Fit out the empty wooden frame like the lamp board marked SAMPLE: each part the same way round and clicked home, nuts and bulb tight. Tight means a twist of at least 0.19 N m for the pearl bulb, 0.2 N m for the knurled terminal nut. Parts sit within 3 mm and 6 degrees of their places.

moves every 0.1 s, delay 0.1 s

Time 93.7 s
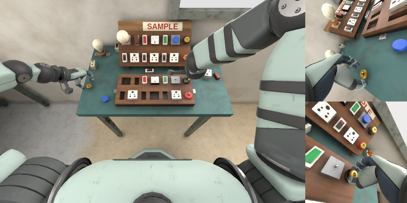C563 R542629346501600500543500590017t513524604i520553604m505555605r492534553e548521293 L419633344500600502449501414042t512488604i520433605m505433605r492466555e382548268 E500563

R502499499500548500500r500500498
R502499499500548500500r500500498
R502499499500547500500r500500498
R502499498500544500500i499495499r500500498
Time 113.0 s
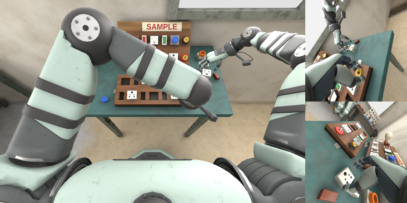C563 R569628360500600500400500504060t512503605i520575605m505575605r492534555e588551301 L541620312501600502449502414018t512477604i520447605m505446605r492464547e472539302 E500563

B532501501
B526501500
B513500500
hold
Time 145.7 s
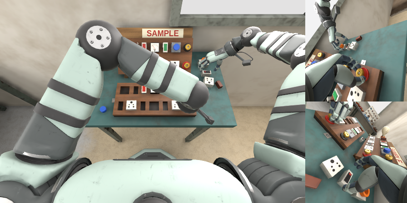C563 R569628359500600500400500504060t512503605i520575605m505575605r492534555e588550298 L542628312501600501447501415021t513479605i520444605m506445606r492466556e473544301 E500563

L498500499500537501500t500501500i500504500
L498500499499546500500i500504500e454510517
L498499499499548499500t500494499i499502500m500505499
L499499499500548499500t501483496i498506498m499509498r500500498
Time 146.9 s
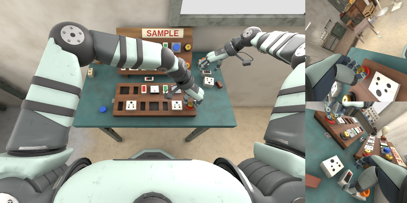C563 R569628359500600500400500504060t512503605i520575605m505575605r492534555e588550298 L542628312502600501406501535015t521475604i519445606m504449604r492466551e456549308 E500563

hold
Lt487479491r500499498
hold
Lt491483494i499511496m500507497
L499498499t496494499i500504499m500503499r500501500
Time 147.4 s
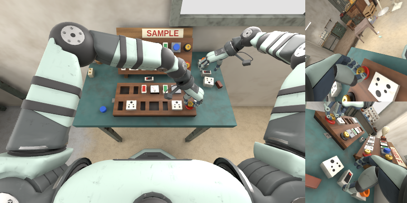C563 R569628359500600500400500504060t512503605i520575605m505575605r492534555e588550298 L542628313501600501406501534016t521475604i519444606m505448605r492465548e456550308 E500563

Lt500501500i500499500m500499500r500501501
L499497499
Lt499501500i500499500m500499500
L499497499m500499500
L499497499t499502500i500497500m500498500
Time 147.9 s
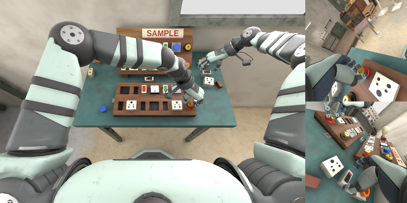C563 R569628359500600500400500504060t512503605i520575605m505575605r492534555e588550298 L542627313501600501406501535020t522477604i520442606m505446605r492466549e457549308 E500563

Lt496507500i500494500m500492500r500500502
Lt493509500m500492500r500500504
Lt494505500i500497499r500500505
Lt495501500
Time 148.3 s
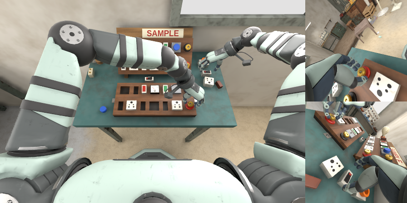C563 R569628359500600500400500504060t512503605i520575605m505575605r492534555e588550298 L542627313501600501406501535033t517484604i520437606m505439605r492466552e457549308 E500563

R499500498t500501500i500498500m500498500 Lr500500502
R501503499t500504500i500495500m500495500 L499498499r500500501
R502507500i500495500 L499497499r500500501
R501510500501500499500t500504500i500495500m500495500
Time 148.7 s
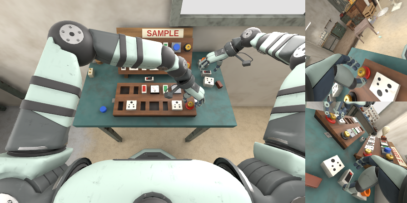C563 R570629359500600500400500504055t512505605i520572605m505572605r492534555e588551298 L542626313501600501406501535034t513484604i520437605m505438605r492466555e457549308 E500563

R499512499t500504500i500495500m500495500
R498510499t500504500i500495500m500495500
R499506499t500504500i500495500m500495500
R499503499t500504500i500495500m500495500
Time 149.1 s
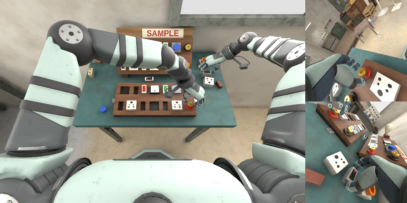C563 R570634360501600500400501504044t512509605i520566605m505566605r492534555e588554299 L542626313501600501406501535034t513484604i520437605m505438605r492466555e457548308 E500563

Rt500504500i500495500m500495500
R499499498i500499500m500498500
Rt501514498i499495499m500495498r500501498
Rt502524495i499491498m500491497r500500497
Rt502525495i499489498m500489497
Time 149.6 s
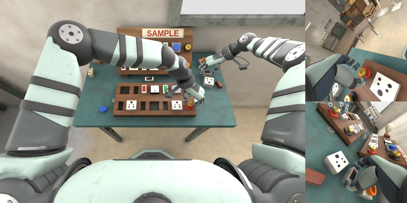C563 R570635360501600500400501504039t512512604i520564605m505564605r492534554e588555299 L542626313501600501406501535034t513484604i520437605m505438605r492466555e457548308 E500563

Rt502526494i499487497m500487496r500500498
Rt502525494r500500498e503502500
Rr500500498e505500498
Ri499487498r500500498e507499496
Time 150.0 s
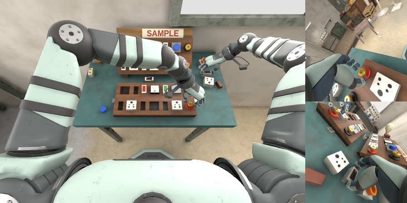C563 R570635360501600500400501504038t513512604i520563605m506563605r492534551e588555299 L542626313501600501406501535034t513484604i520437605m505438605r492466555e457548308 E500563

hold
Rr500500498e507502497
hold
hold
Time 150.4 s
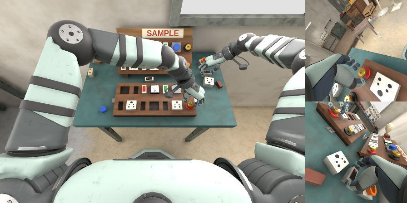C563 R570635360500600501400500504038t513512604i520563605m506563605r492534549e591553297 L542626313501600501406501535034t513484604i520437605m505438605r492466555e457548308 E500563

Rr500501499e504506499
R499495499 L497497500t499503500i500497500m500497500
R499483498 L492490502500497500500t499507500i500494500m500493500
R498473498500501500500 L483484505500492500500t500510500i500491500m500490500
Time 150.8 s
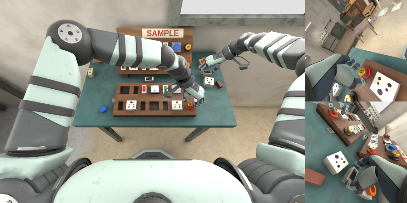C563 R570634359501600500400500504038t513512604i520563605m506563605r492535548e593554296 L541625313501600501406501535037t513485604i520436605m505436605r492466555e456548308 E500563

R493470495500503500500r499501499 L466483512501484500500t500511500i500490500m500490500
R486472491500507499500 L452486518501478500500m500493500
R472476483500515499500 L443490521500474499500
R460481475500522500500e517479474 L441493522499473500500e444498490
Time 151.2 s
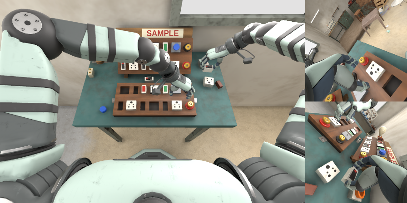C563 R564621356501600501401501516038t513512604i520563605m506563605r491536547e596542289 L523619321502600502400502504059t513497604i520425605m505425605r492466555e436542306 E500563

R453485470500525500500 L440495522500472500500
R451489469500527500500 L441496523500472500500
R450493470500527500500 L441497523500473500500
R449496470500527500500 L441499523500473500500
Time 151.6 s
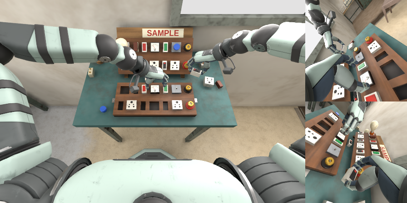C563 R547616345502600500412501548038t513512604i520563605m506563605r491536547e601536281 L501617330501600502405502468060t513497604i520425605m505425605r492466555e418541301 E500563

R449498470500527500500 L441500523500472500500e464505480
R449499470500527501500 L441500523500472501500e468506480
R449500470500528501500 L441501523500473501500e473506481
R449501470500528500500 L442501523500473500500e477506482
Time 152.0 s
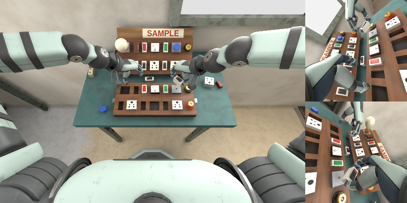C563 R526616333502600500438501578038t513512604i520563605m506563605r491536547e593529283 L476617341501600502426502433060t513497604i520425605m505425605r492466555e402543292 E500563

R449503470500528500500 L441502523500472500500e481506484
R449505470500527501500 L441503522500472500500e484507486
R450508470500527501500 L442504523500472500500
R454510472500526500500e411505495 L443505523500472501500
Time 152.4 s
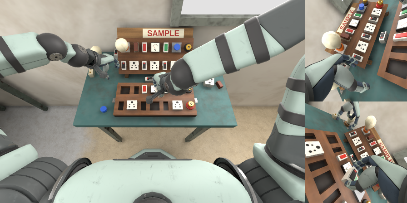C563 R504618321502600500473501596038t513512604i520563605m506563605r491536547e559518289 L450619351501600502459502409060t513497604i520425605m505425605r492466555e393546284 E500563

R463513477500521500500e433515497 L444507522500473501500
R475514483500515501500e455520501 L447509522500474501500
R488513491e477518506 L455512519500478500500
R497509497500502501500e492514508 L467513514500483500500
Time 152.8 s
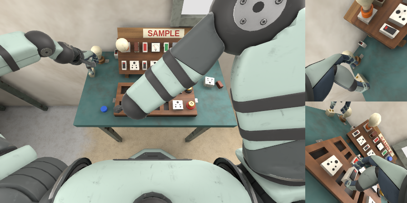C563 R490624313503600500500500600038t513512604i520563605m506563605r491536547e529522288 L427622362501600501498501400060t513497604i520425605m505425605r492466555e391548282 E500563

R501504499e498507505 L482512507500490501500
R501501499e499503502 L494509502
Re500502501 L499504499
hold
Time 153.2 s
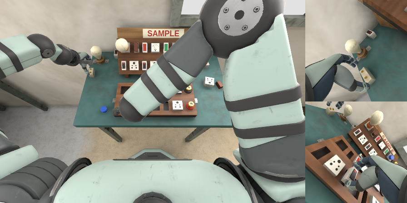C563 R490626312502600500501500600038t513512604i520563605m506563605r491536547e527525290 L419628365500600501510501401060t513497604i520425605m505425605r492466555e391551284 E500563

R501499499500501500500
hold
hold
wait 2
R502500499 L502499499
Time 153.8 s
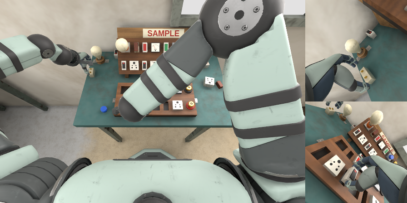C563 R490626312502600500502500600038t513512604i520563605m506563605r491536547e527525290 L419627365500600501510501401060t513497604i520425605m505425605r492466555e391551284 E500563

R504500499 L503499499
hold
hold
hold
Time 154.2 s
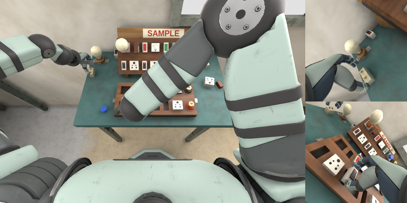C563 R491626312502600500502500600038t513512604i520563605m506563605r491536547e527525290 L420627365500600501510501400060t513497604i520425605m505425605r492466555e391551284 E500563

R500502498t503525494i499487497m499487497
R500505497500500501500
R500506497
R501505498
R501503499
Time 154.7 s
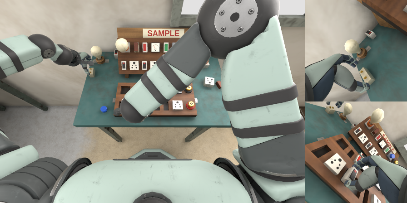C563 R490628312501600500502500600038t513512605i520563605m506563605r491536547e526526291 L420627365500600501510501400060t513497604i520425605m505425605r492466555e391551284 E500563

R501503499
hold
L501499499
hold
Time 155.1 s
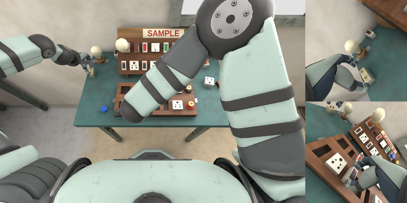C563 R490629312501600500502500600038t514512604i520563605m506563605r491536547e526527291 L420627365500600501510501400060t513497604i520425605m505425605r492466555e391551284 E500563

hold
Rt503536488i498482495m499482493e502506505
Rt504541484i498479494m499480492e505510510
R502502499t504541484e507514513
R502503499501501500500i498478494e503514512
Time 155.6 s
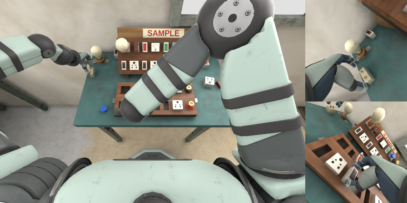C563 R490628312501600500502500600037t514513604i520563605m505563605r491536547e527528293 L420627365500600501510501400060t513497604i520425605m505425605r492466555e391551284 E500563

R501506499502505500500m499479492e493512505
R501508498502508499500
R500507497501507499500
R501507497500505500500
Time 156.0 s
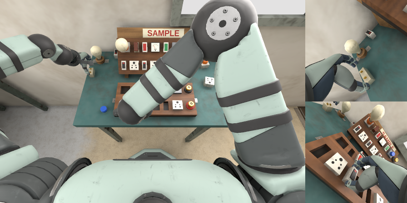C563 R490630312502600502509498600037t511513604i521563605m506563605r491536547e524533295 L420627365500600501510501400060t513497604i520425605m505425605r492466555e391551284 E500563

R502507498
R502506498
R502507497
R502509497t509541484
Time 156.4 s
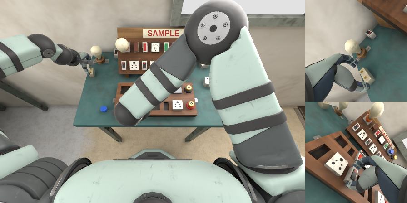C563 R490631312501600502511498599037t510513604i522562605m506564605r491536547e524534295 L420627365500600501510501400060t513497604i520425605m505425605r492466555e391551284 E500563

R502511497
R502512497498501500500t506541484i496479494
R501513497e497513506
R502513497e497515507
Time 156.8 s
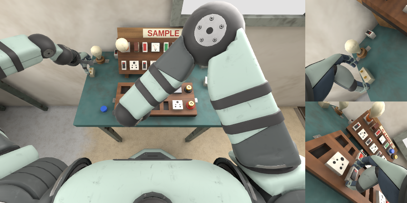C563 R490632312501600502512498599037t510513604i521563605m506564605r491536547e523534296 L420627365500600501510501400060t513497604i520425605m505425605r492466555e391551285 E500563

Re496513505
R503513496499500499500
hold
hold
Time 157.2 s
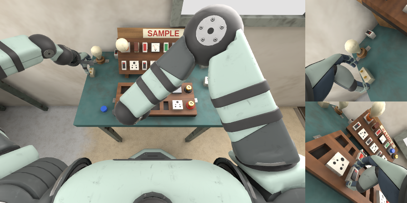C563 R490632313501600501512498599037t509513604i520562605m506564605r491536547e524536297 L420627365500600501510501400060t513497604i520425605m505425605r492466555e391551285 E500563

R502505496499493499500t504526493i499487497m499487496 L501503500t500496500i500504500m500503500
R502499497499488499500t501505500i500498500m500497500 L501507500500499500500t500494500i500506500m500505500
R502498497500491500500t499499500i500499500m501500500 L501510499t500494500i500506500m500505500
R502498497500496500500i499500500m500501500 L501511498t500494500i500506500m500505500
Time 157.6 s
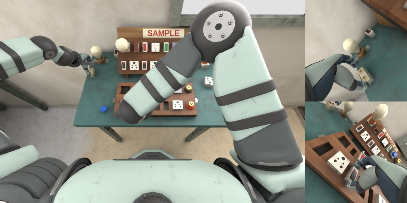C563 R490632312501600500502500600040t512512604i520564605m506564605r491536547e527535297 L420630365500600501511501401052t513493604i520429605m505428605r492466555e392551284 E500563

Rt497500500i500500499 L501509497t500495500i500506500m500505500
Rt499500500i500500499m500501500 L501506498t500495500m500505500
Rt499496500i500502500m500503500 Lt500496500i500505500m500505500
Rt501494499i500506500m500507499r500499503 Lt500501500i500499500m500505500
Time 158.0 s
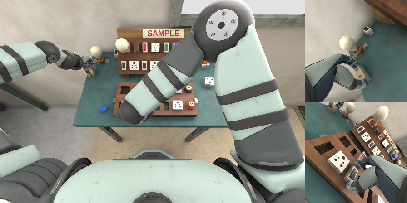C563 R490632311502600500500500600043t509511604i520567605m506567606r491536547e528534297 L420633365500600501511501401042t513488604i520434605m505434605r492466555e392553285 E500563

Rt502495500i500508500m499508499r501498505 Lt500496500i500502500m500502500
Rt503498500i500505500m499504500r501498506 Lt501486498i500506499m500505498r500500498
Ri499500500m500500501r500499505 Lt502476495i499511498m500509497
Ri500498500m500498500 Lt502475494i499512498m500511497r500500497
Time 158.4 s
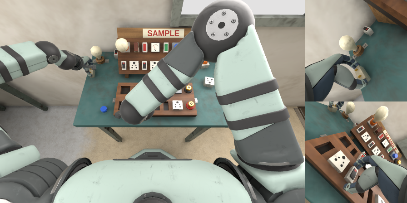C563 R490631311502600500500500600055t512506604i520574605m505574605r492533553e527534297 L420634365500600501511501401039t513487604i520435605m505435605r492466554e392553285 E500563

Rt501501500i500498500m500498500r500500502 Lt502475494i499513498m500512497
Lr500500498
L500500500r500500498
Lr500500498
hold
R500500499 Lr500500498
hold
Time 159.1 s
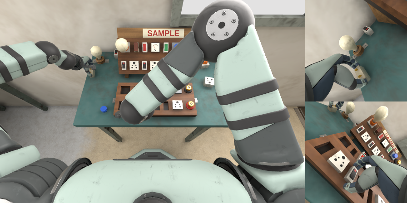C563 R490631311502600500500500600052t512507604i520572605m505572605r492533555e527534297 L420634365500600501511501401038t513487604i520436605m506436605r492466550e392553286 E500563

hold
R506487501500496500500t500497500i500503500m500503500 L503496499m499511497r500499498
R512476504500489500500t500496500i500504500m500504500 L507492497
R523475508500479500500 L515488493501501500500
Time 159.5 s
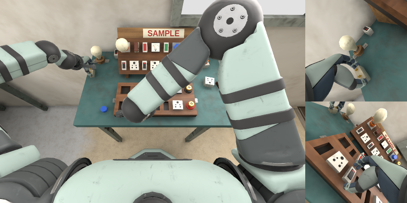C563 R491628312502600500496500600055t512506604i520573605m505573605r492533555e530533297 L420633365500600501511501401038t513487604i520436605m505436605r492465548e392553285 E500563

R532480511500470500500e587496510 L523488489
R536486513500466500500e599505503 L528489487500502500500r500499500
R535491513500466500500e597512492 L531490486
R533493513500466500500e590521483 L531491484500502500500
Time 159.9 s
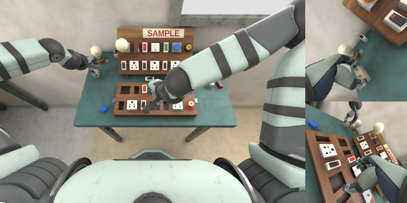C563 R503621317502600500455501589060t512503604i520576605m505575605r492533555e562529298 L429628360500600501509501400038t513487604i520436605m505436605r492465547e392550286 E500563

R533495513500465500500 L531492483500502500500
R535497514501464500500 L532493483500502500500
R538499515501462500500 L536492482500502500500
R539500516500461500500 L538492481500502500500e520491514
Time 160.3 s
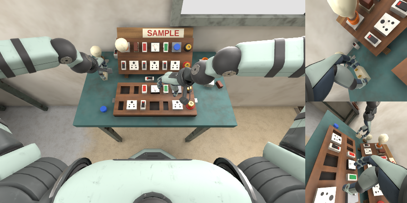C563 R517619322501600500417501555060t512503604i520576605m505575605r492533555e595539289 L443625353500600502506502400038t513487604i520436605m505436605r492464547e397546288 E500563

R539500516500460500500 L538493481499502500500e522491515
R539501516500459500500 L537495481499502500500
R539503516500459500500 L537495481500502500500
R538504515500459500500 L537495481500502500500
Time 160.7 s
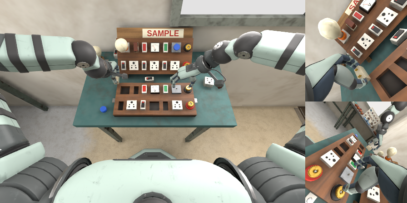C563 R534620330501600500400501499060t512503604i520576605m505575605r492533555e603544284 L459623345500600501503501400038t513487604i520436605m505436605r492464547e406542294 E500563

R537504514500460500500 L537495482500502500500
R538505515500460500500 L534497482500502500500
R538506516501461500500 L529499484500502500500
R537506516501461500500 L523501487500502500500e522500508
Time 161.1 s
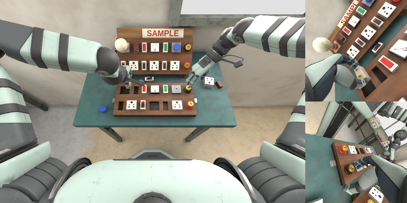C563 R553622338500600500421500438060t512503604i520576605m505575605r492533555e585539295 L476622337500600501499501400038t513487604i520436605m505436605r492464547e424536300 E500563

R536507515500460499500e450507524 L516503491
R535508514500461499500e460516521 L510504494
R535510512500464499500 L505504497
R526511509500473500500 L501504499
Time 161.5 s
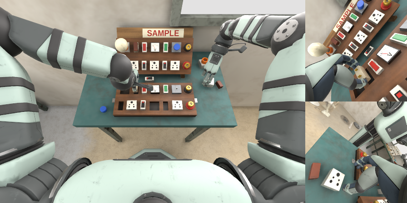C563 R567625344501600500460500408060t512503604i520576605m505575605r492533555e571541302 L481623334500600501498501400038t513487604i520436605m505436605r492464547e429536302 E500563

R515512504500485500500
R506509501501493499500
R501505499
hold
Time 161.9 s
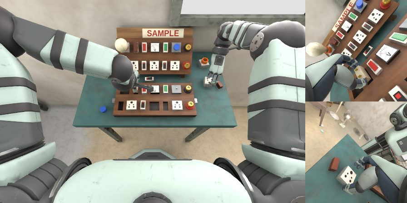C563 R572629346501600500479500402060t512503604i520576605m505575605r492533555e566548306 L481624334500600501498501400038t513487604i520436605m505436605r492464547e429537302 E500563

hold
L500500499
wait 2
R499499498 L499500498
R498499498
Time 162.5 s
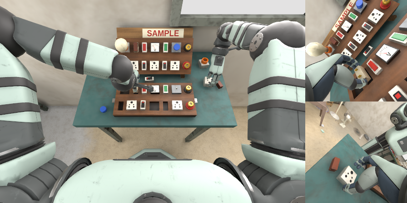C563 R572630346501600500479500402060t512503604i520576605m505575605r492533555e566548306 L481624334500600501498501400038t513487604i520436605m505436605r492464547e429537302 E500563

hold
R499499499 L499499499
hold
hold
L500501499500500499500
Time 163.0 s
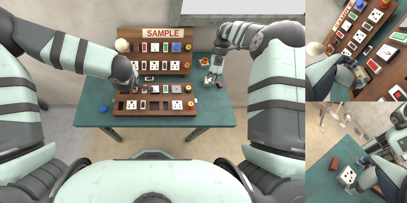C563 R572630346501600500479500402060t512503604i520576605m505575605r492533555e566548306 L481624334500600501498501400038t513487604i520436605m505436605r492464547e429537302 E500563

L500504498500500498500
L499505498500500498500
L499505499
L499503499
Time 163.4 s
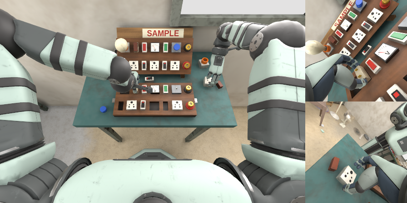C563 R572630346501600500479500402060t512503604i520576605m505575605r492533555e566548306 L481626334502600501498501400038t513487604i520436605m505436605r492464547e428539303 E500563

L500502499
L500501499
hold
hold
L500503499500495499500t502471492i498515497m500513497
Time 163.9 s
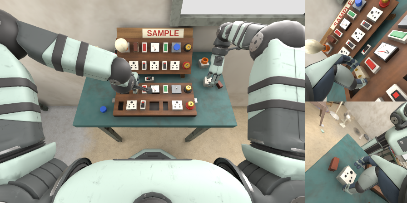C563 R572630346501600500479500402060t512503604i520576605m505575605r492533555e566548306 L481627334502600501498501400038t513487604i520436605m505436605r492464547e428539303 E500563

L500506498500491499500t503461485i498520495m500518494
L499508498500491500500t504459484i498521495m499519494
L499509498500493501500t505458483i498523494m499521493
Lt507459483
